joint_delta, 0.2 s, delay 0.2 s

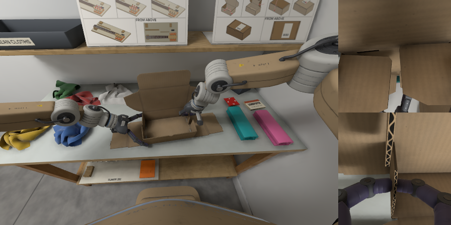R joints 103 16 -113 96 -59 -12 73, 484 -121 844, 36 11 -93, -12 99 7, 0, tips 0 -10 129, 0 5 130. L joints 88 43 -115 102 -17 12 -27, 414 97 830, 11 -76 -64, 99 10 6, 126, tips 0 84 139, 0 -80 141. Torso joints 442. Base. Head -3 49. Camera 105 -3 1308, 66 -3 -75, -5 -100 0

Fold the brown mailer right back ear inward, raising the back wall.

R498499500498502501498500t500503498i500495497 L501491503483491520514500t500488506i500518507 B500500500
